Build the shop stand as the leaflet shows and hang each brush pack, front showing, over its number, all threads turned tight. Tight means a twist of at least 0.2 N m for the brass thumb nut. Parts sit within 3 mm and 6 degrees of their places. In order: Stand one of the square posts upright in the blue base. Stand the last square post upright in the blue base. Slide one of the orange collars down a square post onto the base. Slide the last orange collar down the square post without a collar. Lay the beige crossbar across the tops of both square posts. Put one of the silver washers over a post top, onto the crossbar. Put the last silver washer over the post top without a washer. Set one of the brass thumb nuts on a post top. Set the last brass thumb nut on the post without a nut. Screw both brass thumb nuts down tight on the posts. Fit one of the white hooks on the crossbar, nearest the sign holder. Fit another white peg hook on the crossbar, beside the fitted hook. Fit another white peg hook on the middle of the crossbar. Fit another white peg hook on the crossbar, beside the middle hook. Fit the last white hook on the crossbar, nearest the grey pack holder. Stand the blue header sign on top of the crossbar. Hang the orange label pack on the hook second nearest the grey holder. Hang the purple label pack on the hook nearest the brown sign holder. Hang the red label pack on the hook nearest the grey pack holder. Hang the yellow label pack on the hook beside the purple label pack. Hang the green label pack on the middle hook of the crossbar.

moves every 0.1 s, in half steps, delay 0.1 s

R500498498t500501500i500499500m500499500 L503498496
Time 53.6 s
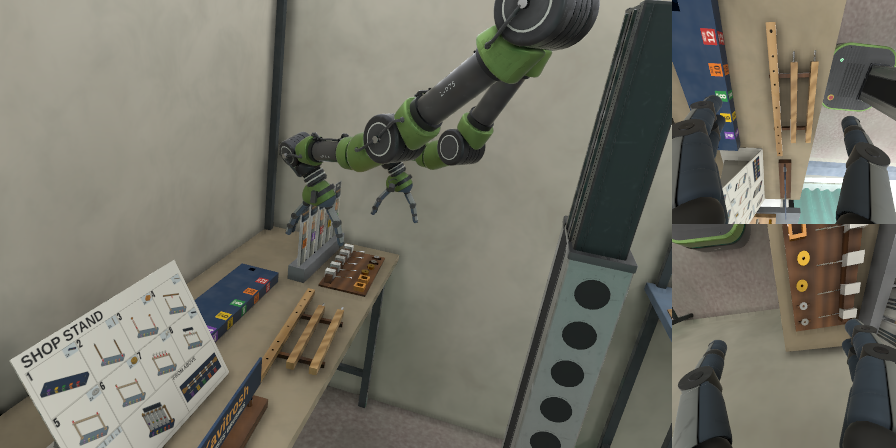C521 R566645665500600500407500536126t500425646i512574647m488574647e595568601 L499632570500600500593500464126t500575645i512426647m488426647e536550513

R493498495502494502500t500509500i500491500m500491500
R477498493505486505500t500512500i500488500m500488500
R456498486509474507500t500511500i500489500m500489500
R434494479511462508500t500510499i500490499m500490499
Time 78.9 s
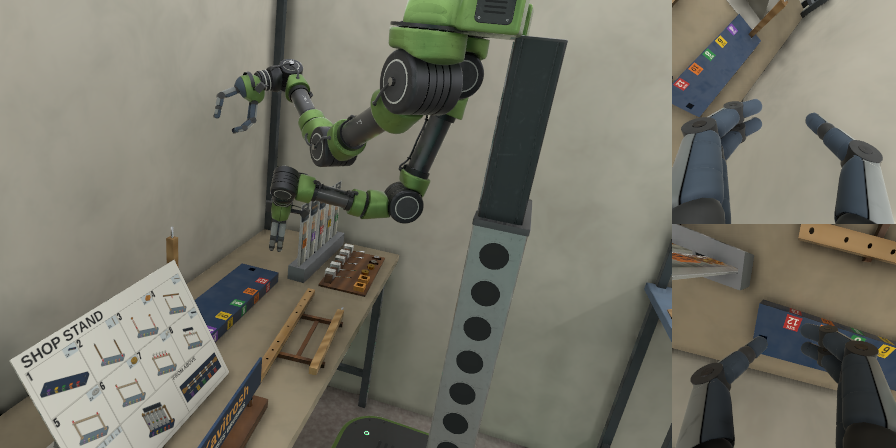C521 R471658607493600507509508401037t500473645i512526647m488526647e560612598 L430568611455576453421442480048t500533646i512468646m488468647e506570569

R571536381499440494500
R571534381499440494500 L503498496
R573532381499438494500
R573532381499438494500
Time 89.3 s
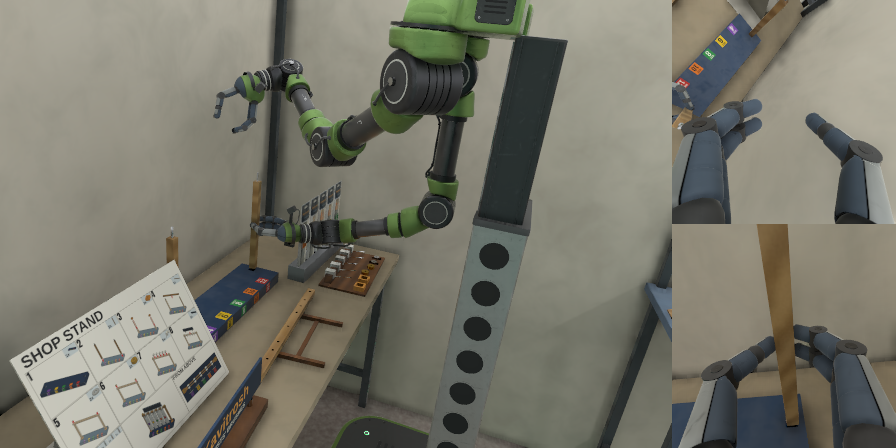C521 R452651626406500535535500594014t500485644i512516646m488516646e586614600 L430569611455576454421442480048t500533646i512468646m488468647e506570569

R499506496
R498506498
R500508498
R500512498
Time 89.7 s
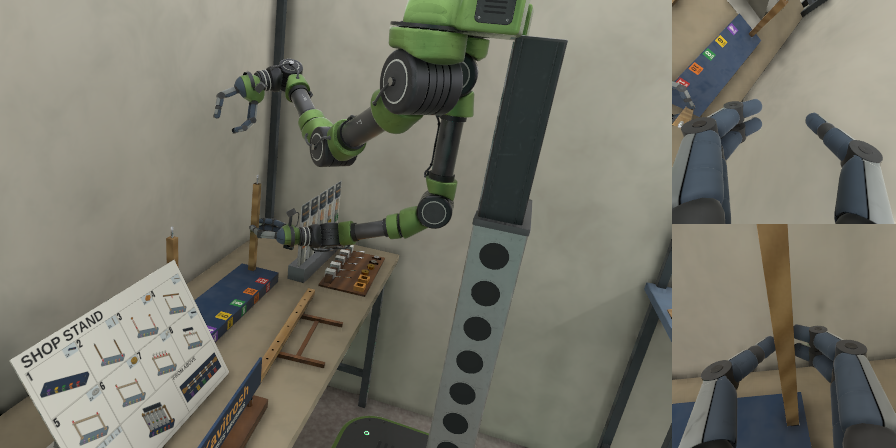C521 R452652625407499536536501593014t500485644i512516646m488516646e585614600 L430569611455576454421442480048t500533646i512468646m488468647e506570569

R503518496
R501522496
R501528496
R502528498
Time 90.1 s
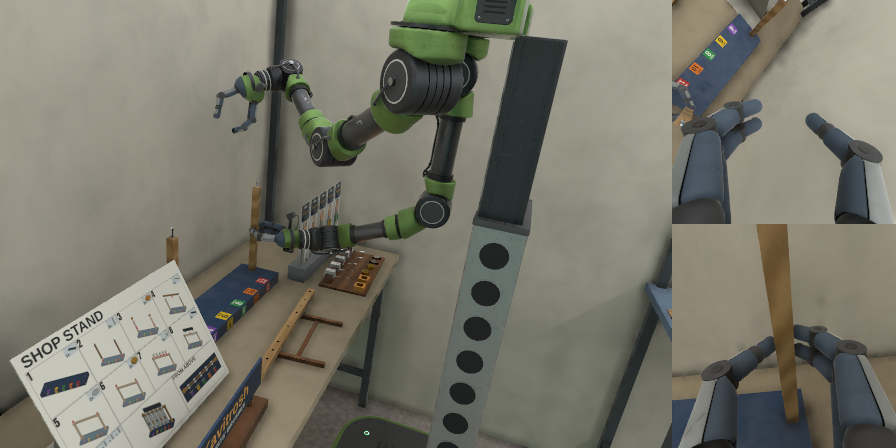C521 R452655625407499536536501593014t500485644i512516646m488516646e583614600 L430568611455576454421442480048t500533646i512468646m488468647e506570569

R502520498
R502510498
hold
hold
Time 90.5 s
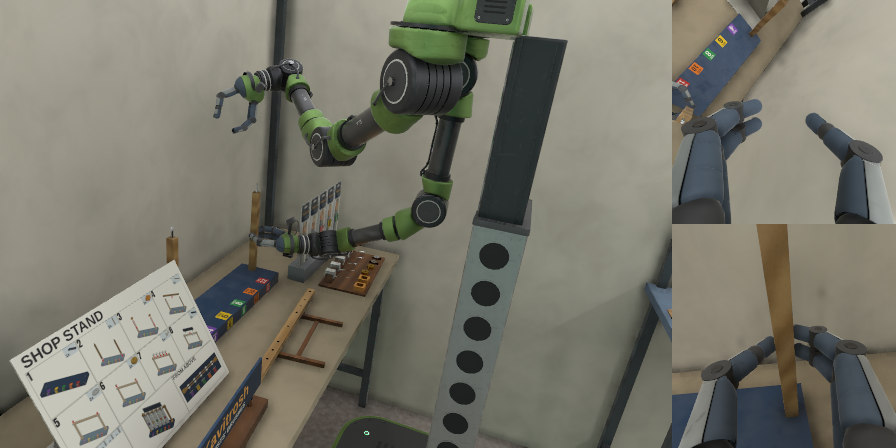C521 R452659625407499536536501593014t500485644i512516646m488516646e581614601 L430568611455576454421442480048t500533646i512468646m488468647e506570569

hold
hold
Rt500509497i500491497m500491497
Rt500500501i500499500m500499500
Rt500499500i500501500m500501500
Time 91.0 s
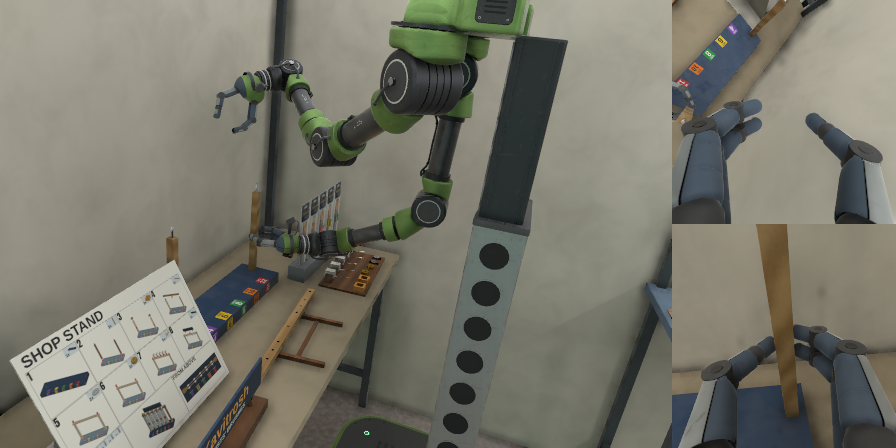C521 R452659625407499536536501593014t500484644i512516646m488516646e581614601 L430569611455576454421442480048t500533646i512468646m488468647e506570569

R505500497t500498500i500503500m500503500
R517490490t500497499i500504500m500504500
R532474484t500501499i500499500m500499500
R543456478504500503500t500493500i500507500m500507500
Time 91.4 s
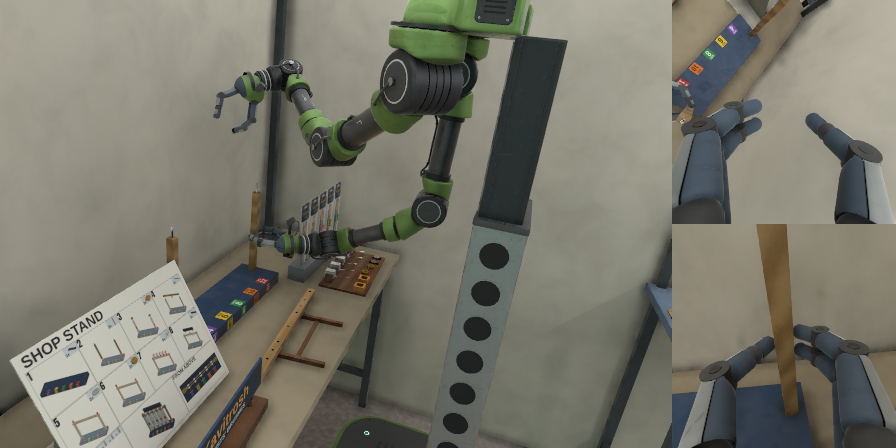C521 R452659625407499536536501593020t500482644i512519646m488519646e582614601 L430569611455576454421442480048t500533646i512468646m488468647e506570569

R542438474509500505500t500487501i500512500m500512500
R532416472523500511500t500486501i500513500m500513500
R520398472534500519500
R513386478541502524500
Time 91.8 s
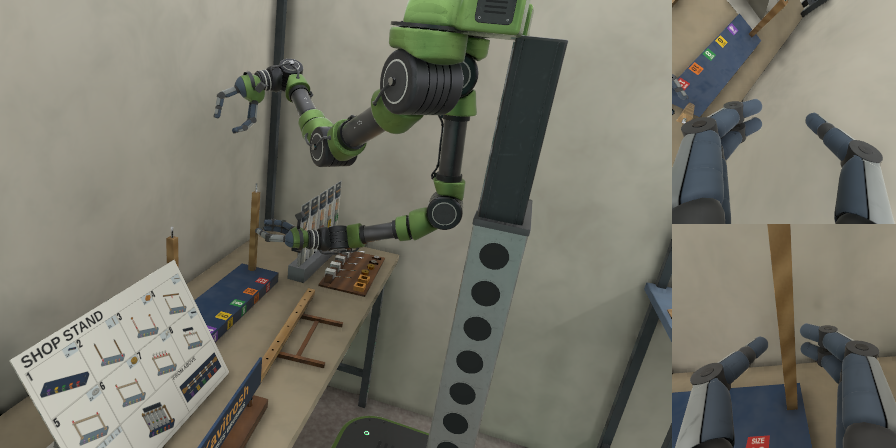C521 R459650621407495536536497593040t500471645i512528646m488528646e593614598 L430568611455576454421442480048t500533646i512468646m488468647e506570569

R512380484545504526500
R515376494547506529500
R518376504548506529500
R520378517550508529500
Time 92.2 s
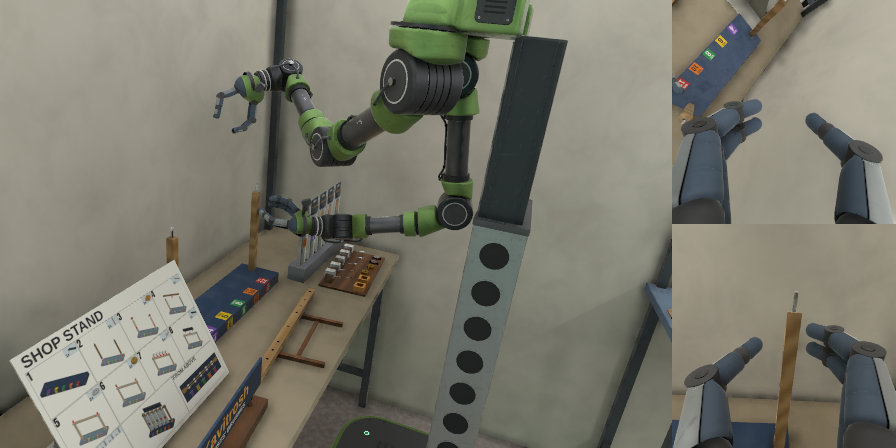C521 R461630618410473533539479590048t500467645i512532646m488532646e599613597 L430569611455576454421442480048t500533646i512468646m488468647e506570569

R525382526550510529500
R530384534548512529500
R537386539547512529500
R542390546547514529500
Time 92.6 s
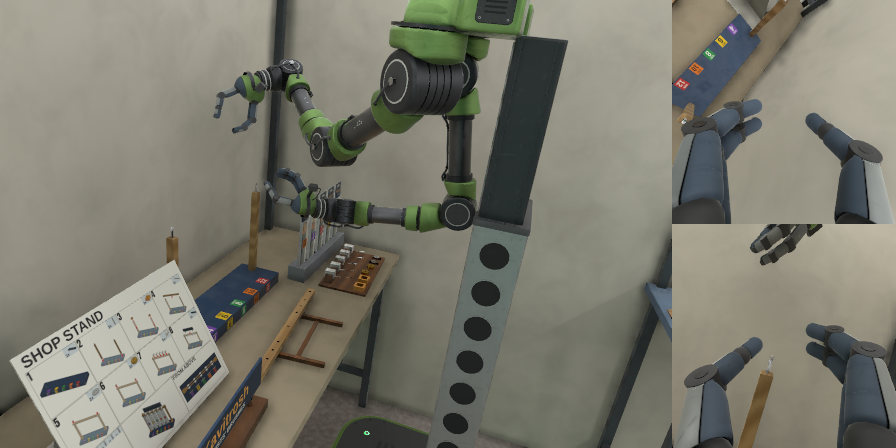C521 R465609622418450526549461578048t500467645i512532646m488532646e600612595 L430568611455576454421442480048t500533646i512468646m488468647e506570569

R548394547547516527500
R552396550545516524500
R556398548543518524500
R558398548543518522500
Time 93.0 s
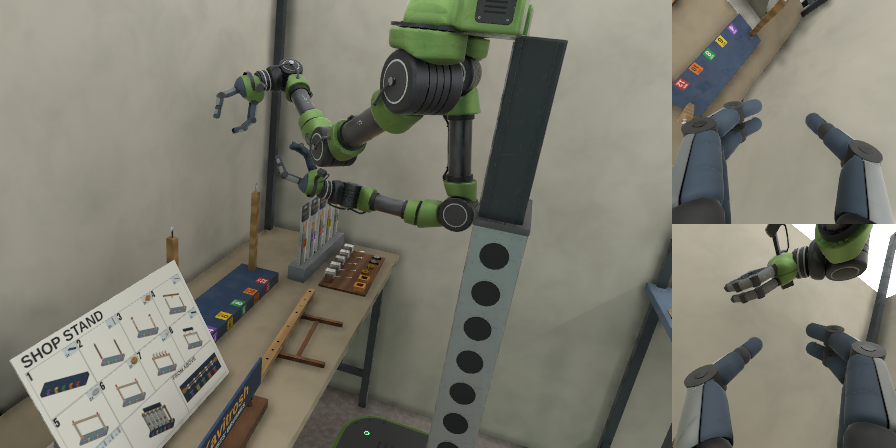C521 R473590631429432516561451562048t500467645i512532646m488532646e600612591 L430568611455576454421442480048t500533646i512468646m488468647e506570569

R560398547543518522500
R563396543544520520500
R563396539544520520500
R566396537542520520500
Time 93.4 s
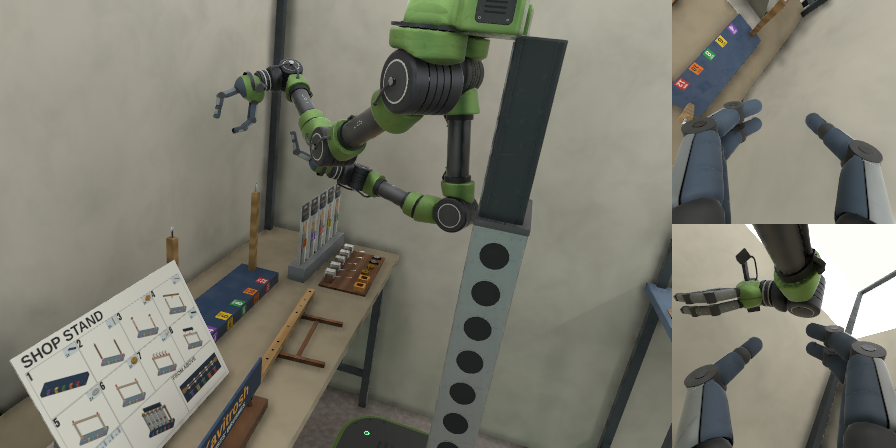C521 R483572639439421504573446541048t500467645i512532646m488532646e597613589 L430568611455576454421442480048t500533646i512468646m488468647e506570569

R566396537542520520500
R568396536542522520500
R568396534542522518500 L504502499
R570396534542522518500 L514514500502502498500
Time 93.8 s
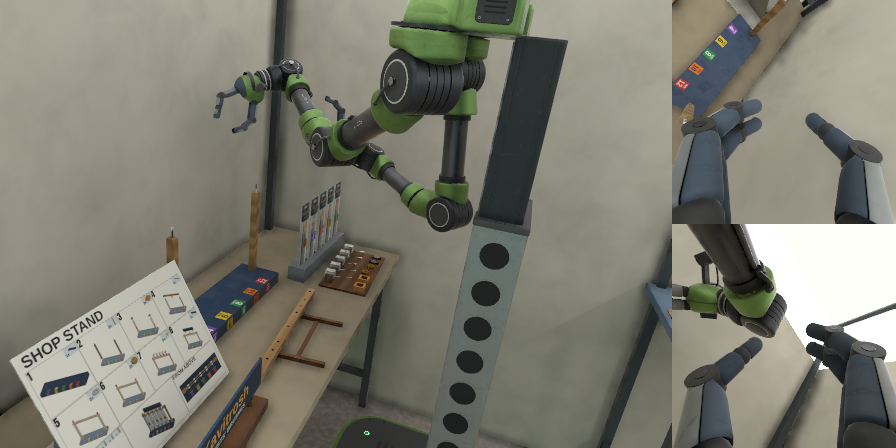C521 R495554646448415490583447518048t500467645i512532646m488532646e592613589 L430568611455576454421442480048t500533646i512468646m488468647e506570569

R570396534542522518500 L530532502505506495500
R570396532542522518500 L552554505509510491500
R572396532540522518500 L570572508514512490500
R574396532540522518500 L585590512516516486500
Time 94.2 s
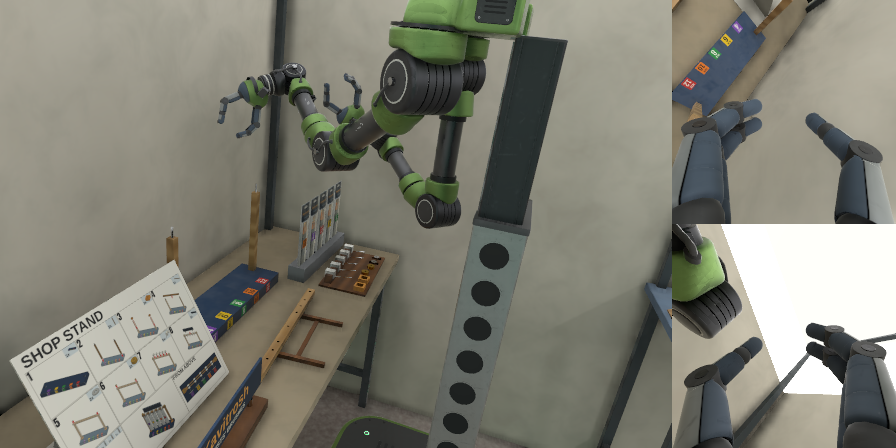C521 R506537652454415475588454494048t500467645i512532646m488532646e585614596 L434573612456578457419444481048t500533646i512468646m488468647e508574568

R575398530540522516500 L593600511518518484500
R571400528540522516500 L599606512521518483500
R567408525537522513500 L602608510521518483500
R556422520531518512500 L602608510521520483500
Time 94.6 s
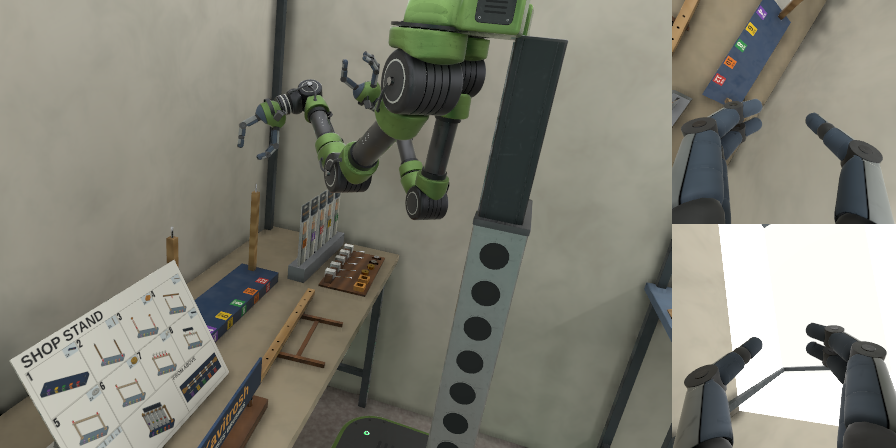C521 R519520657457419460590466472048t500467645i512532646m488532646e579614611 L449590614459586469413453484048t500533646i512468646m488468647e517586561

R542440514523514509500 L602608508519520482500
R525464508513508506500 L602606506521520483500
L604606504521520483500
L604606504521522481500
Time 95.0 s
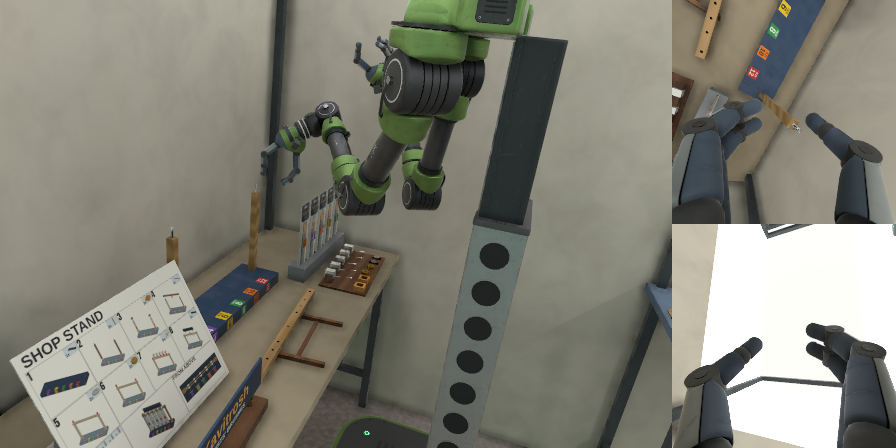C521 R527509661457424452588476459048t500467645i512532646m488532646e578611624 L467609617465592484408463490048t500533646i512468646m488468647e526597551

L604606504521522481500
L604604504521522481500
L605604502521522481500
R503498496 L607604501521522481500
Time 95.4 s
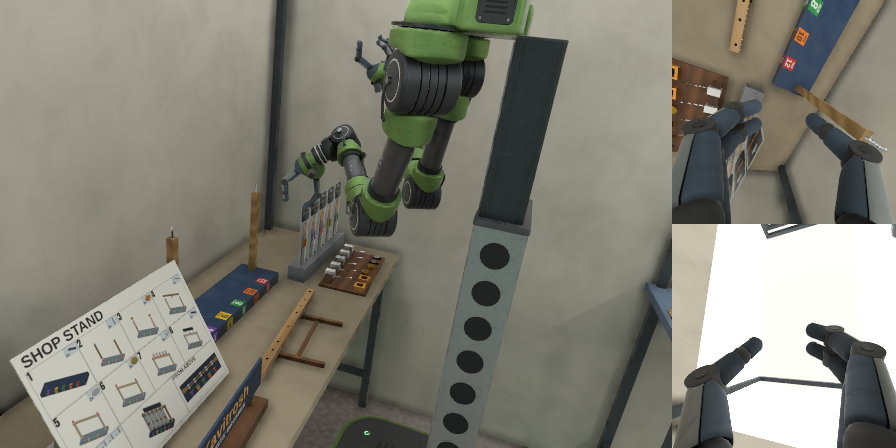C521 R527508661458424452588477459048t500467645i512532646m488532646e578611624 L485627619474597500403474498048t500533646i512468646m488468647e533605538

L607604501521522479500
L607604499521522479500
L607602499521522479500
L607602497523522477500
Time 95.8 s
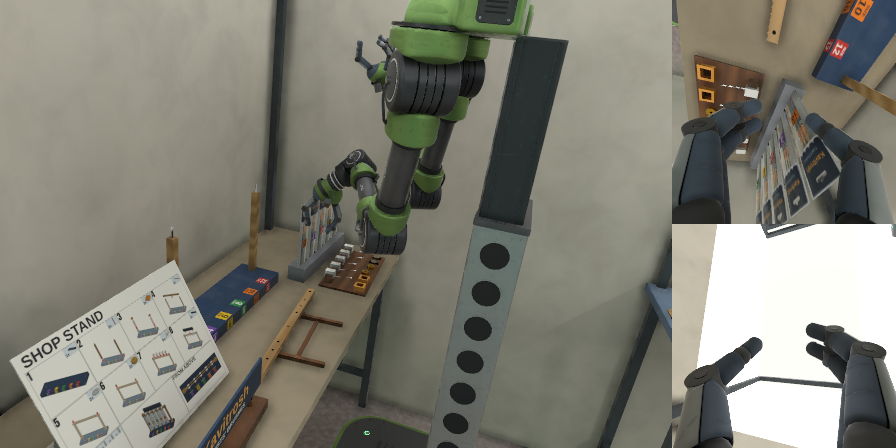C521 R527508661458423452588477459048t500467645i512532646m488532646e578611624 L503646620486598514402485509048t500533646i512468646m488468647e539610526

L609602497523522477500
L608600495523522477500
L606598494521522477500
L596590493519520478500
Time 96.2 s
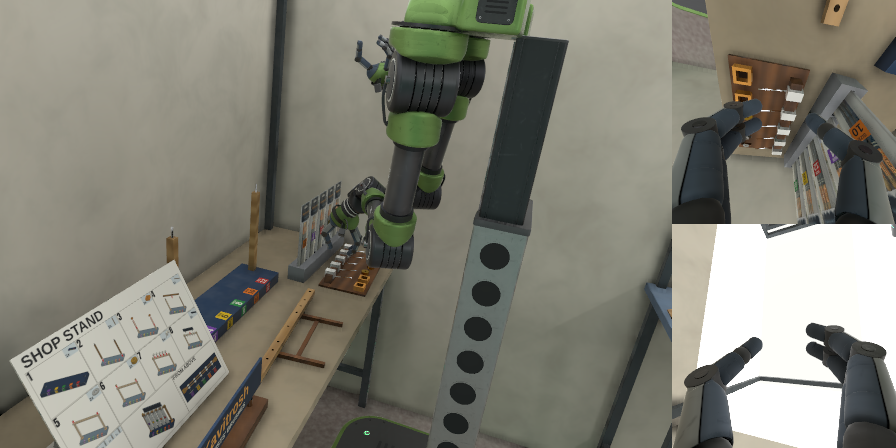C521 R527508661458423452588477459048t500467645i512532646m488532646e578611624 L522663620502596528402496520048t500533646i512468646m488468647e541613514

L582582493517516482500
L555570496512510488500
L533558496507506493500
L512538498
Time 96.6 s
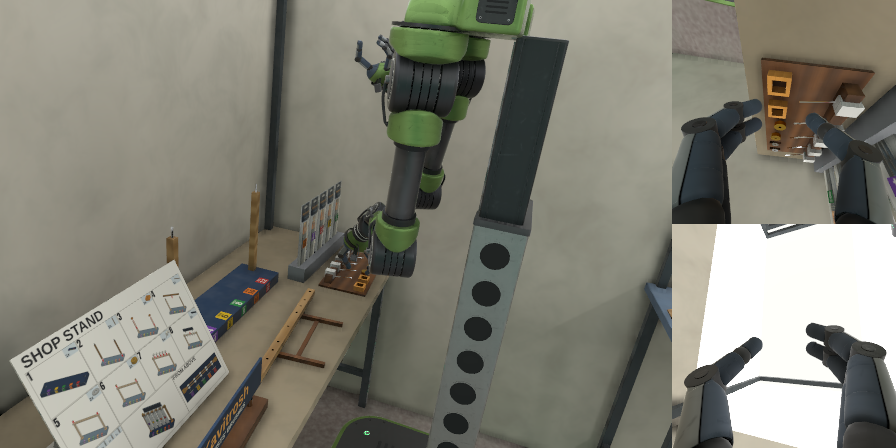C521 R527508661458423452588477459048t500467645i512532646m488532646e578611624 L537678619515592536405504530048t500533646i512468646m488468647e542614508

hold
hold
hold
hold
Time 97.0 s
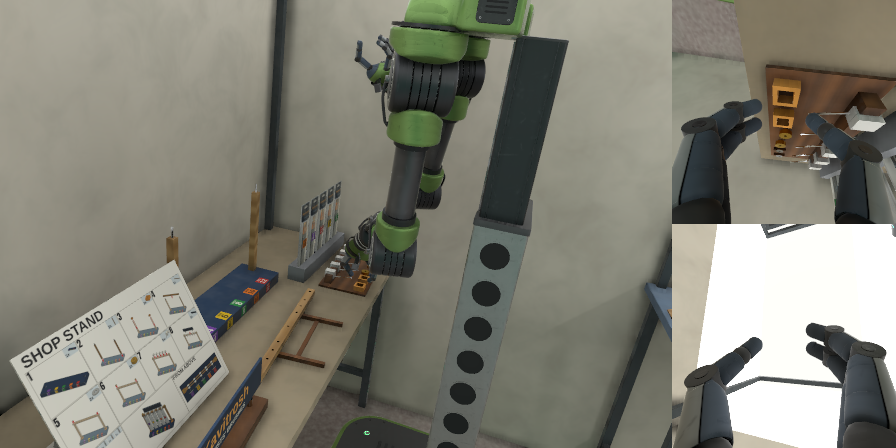C521 R527508661458423452588477459048t500467645i512532646m488532646e578611624 L539683619517591537405505531048t500533646i512468646m488468647e542614509

hold
hold
hold
R503498494
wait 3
L502510498
L503522496500500498500
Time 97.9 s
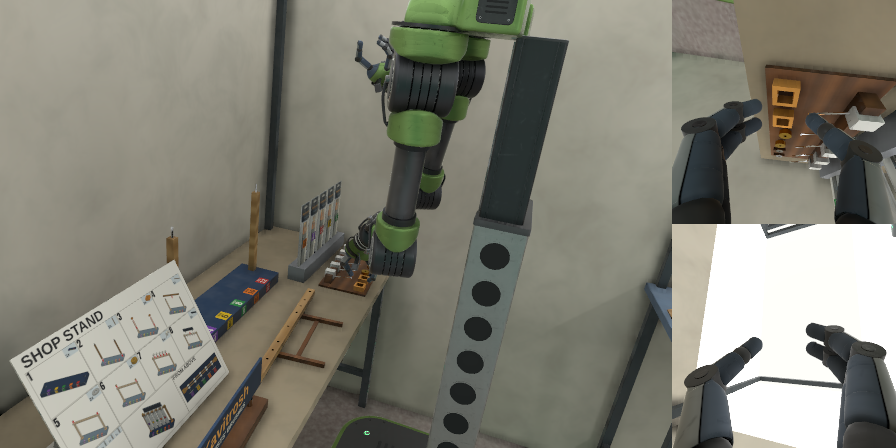C521 R527508661458423452588477459048t500467645i512532646m488532646e578611624 L538683619517591537405505531048t500533646i512468646m488468647e542614509

L503532496
L500532498
L500532498
L500530498
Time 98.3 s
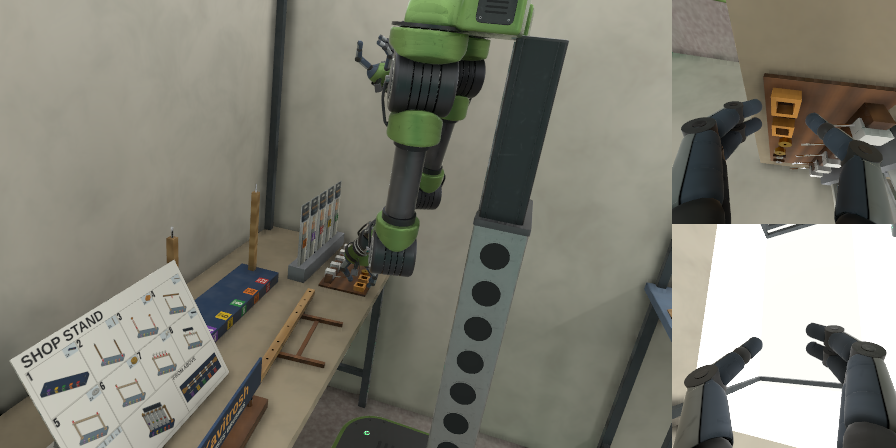C521 R527508661458423452588477459048t500467645i512532646m488532646e578611624 L539688619517591537405506531048t500533646i512468646m488468647e542614510

L502520498502500500500
hold
hold
L501500496t500496500i500503501m500504500
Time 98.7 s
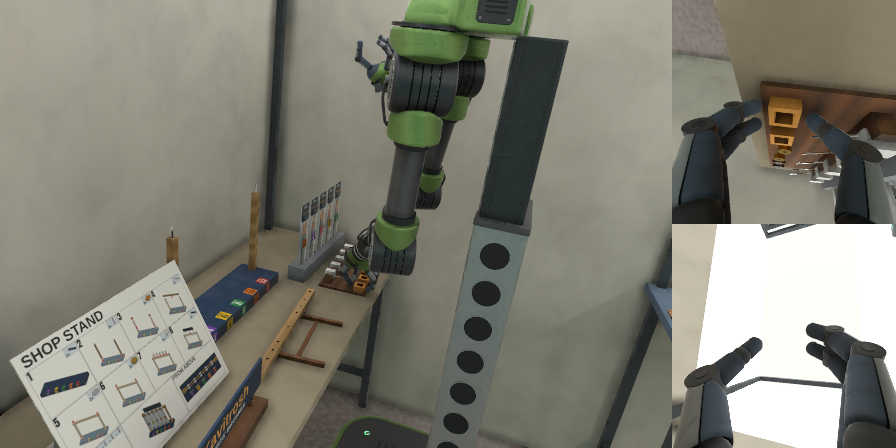C521 R527508661458423452588477459048t500467645i512532646m488532646e578611624 L539691619517591538405505531048t500533646i512468646m488468647e542614511

Lt500488500i500511501m500512500
Lt500492500i500508501m500508500
Lt500496499i500503499m500503499
Lt500496498i500505498m500503499
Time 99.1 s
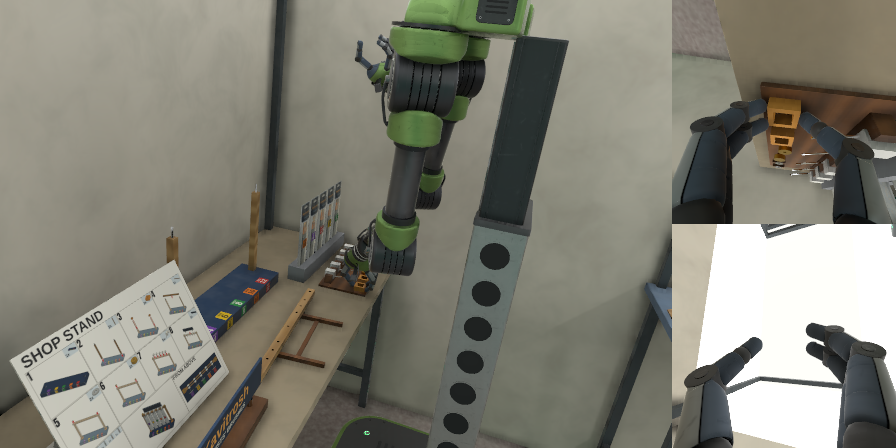C521 R527508661458423452588477459048t500467645i512532646m488532646e578611624 L539691619517591538405505531033t500525646i512473648m488476647e542614510

Lt500494498i500507498m500505499
L500496498t500493499
L500486498m500505499
L500474498t500494499i500506499m500505499
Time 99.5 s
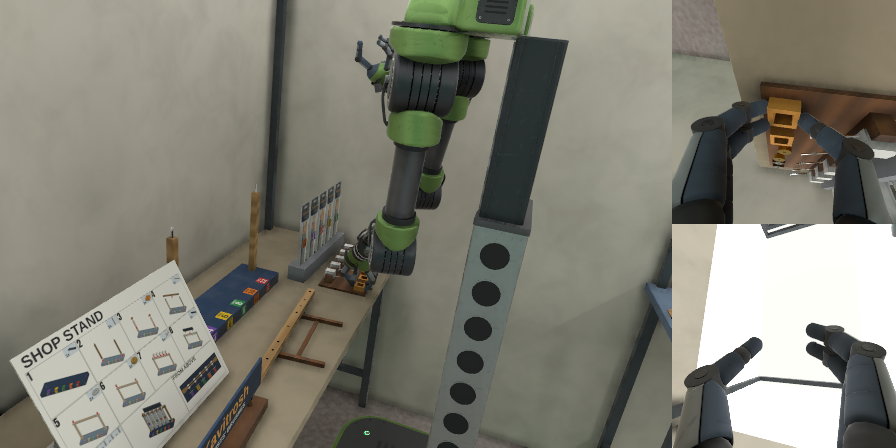C521 R527508661458423452588477459048t500467645i512532646m488532646e578611624 L539691619517591538405505531030t500523645i512476646m488477646e542614510

L500466498
L502466498t500494498i500509498
L502476498
hold
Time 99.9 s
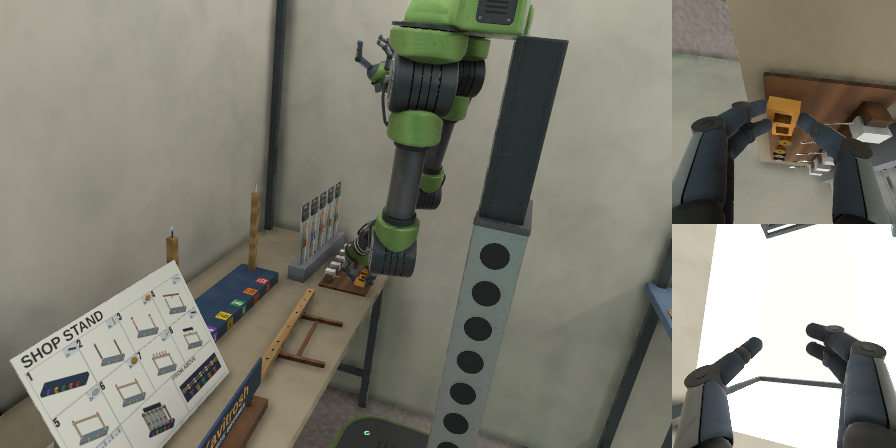C521 R527508661458423452588477459048t500467645i512532646m488532646e578611624 L539686619517591538405505531027t500522645i512475647m488480646e542614509

hold
L500498498
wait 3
L490482497
L476464495500502502500
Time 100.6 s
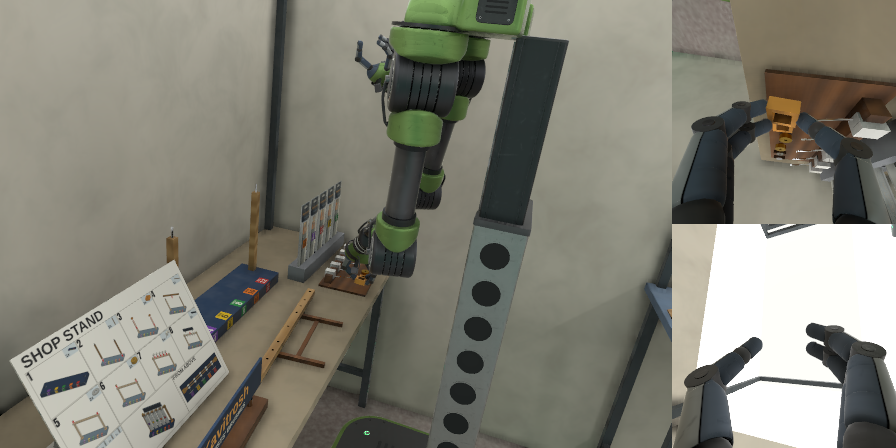C521 R527508661458423452588477459048t500467645i512532646m488532646e578611624 L539685619517591538405505531027t500522645i512475647m488480646e542614509

L457440492
L443422490501502504500
L424406492503502506500
L412398494503502506500
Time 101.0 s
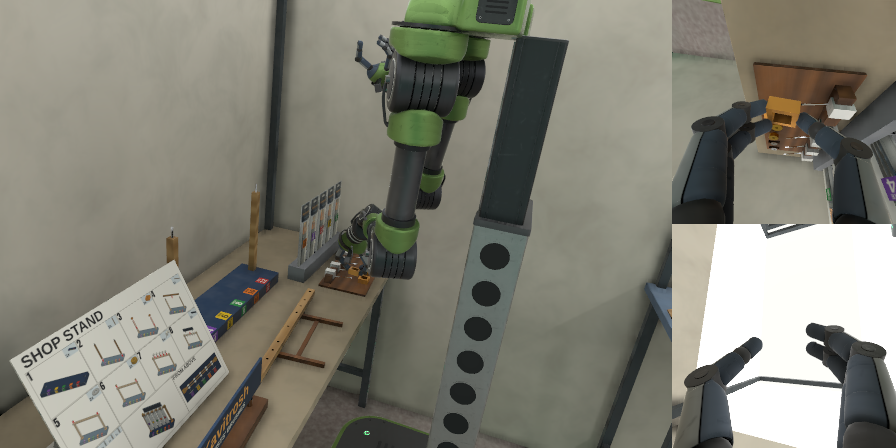C521 R527508661458423452588477459048t500467645i512532646m488532646e578611624 L531675618516591538405504532027t500522645i512475647m488480646e542614506

L402394493503502505500
L398396490504504503500
L395396487508506501500
L395398487510506499500
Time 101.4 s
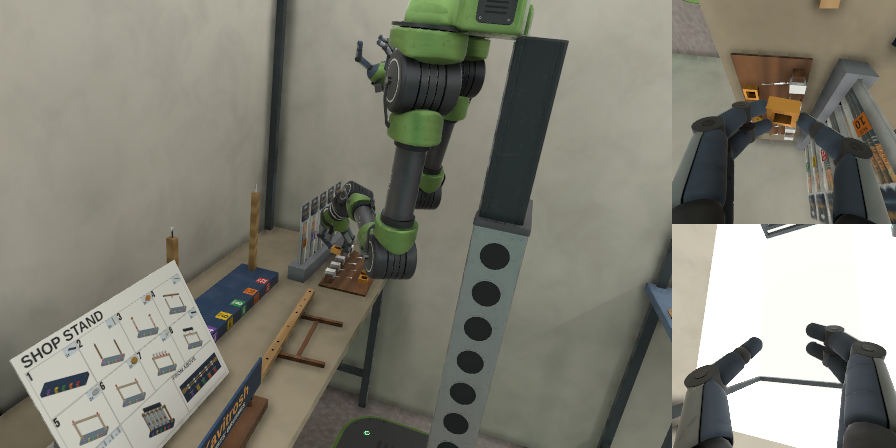C521 R527508661458423452588477459048t500467645i512532646m488532646e578611624 L514657617515591539406501534027t500522645i512475647m488480646e541614505

L392400489514506502500
L392402495518506502500
L389408503524506505500
L385412510525504506500
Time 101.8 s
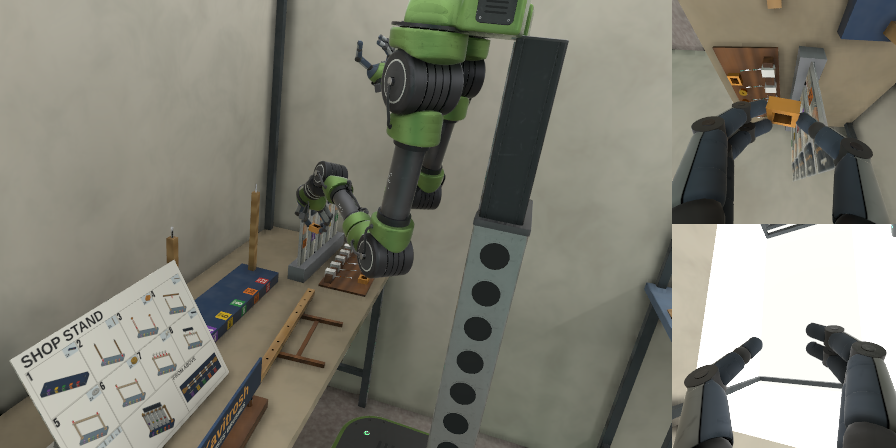C521 R527508661458423452588477459048t500467645i512532646m488532646e578611624 L496640616517587546407498538027t500522645i512475647m488480646e538614507

L384414518527500506500
L384416522525496506500
L384416520524496503500
L387412517520496499500
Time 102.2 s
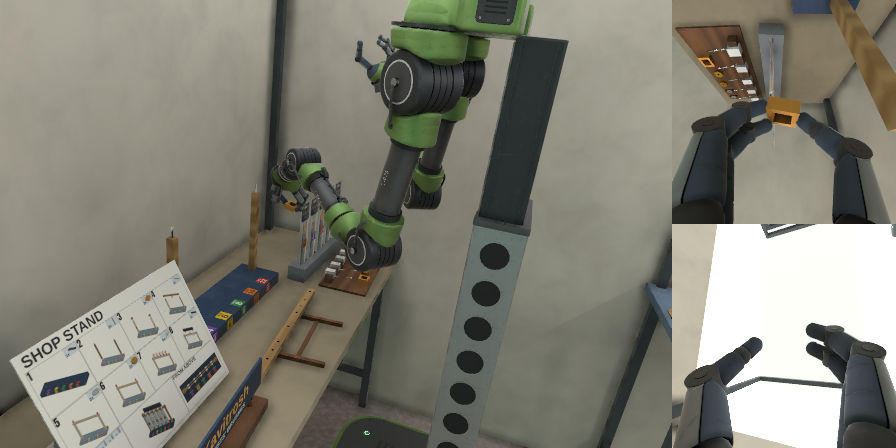C521 R527508661458423452588477459048t500467645i512532646m488532646e578611624 L476626620514579559408489537027t500522645i512475647m488480646e532613513

L396416510517498496500
L406424505513500496500
L423444503510502497500
L437464503506502497500
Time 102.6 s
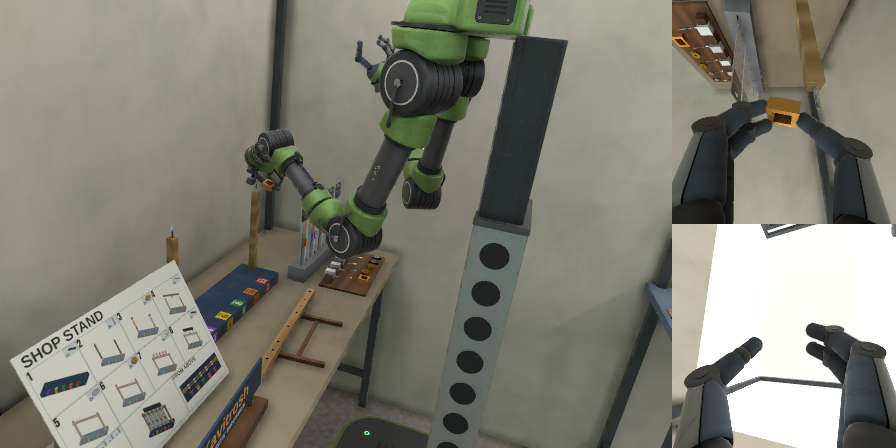C521 R527508661458423452588477459048t500467645i512532646m488532646e578611624 L458612623516573566407488535027t500522645i512475647m488480646e521609521

L457492502505500497500
L474512500
L490518499
L498510498502500500500
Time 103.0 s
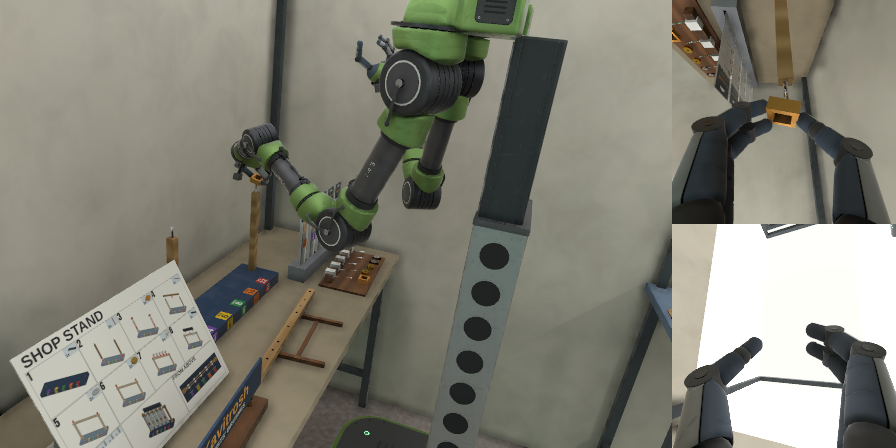C521 R527508661458423452588477459048t500467645i512532646m488532646e578611624 L450611623517571568407488535027t500522645i512475647m488480646e515607524

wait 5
L501498496
hold
hold
L501508494
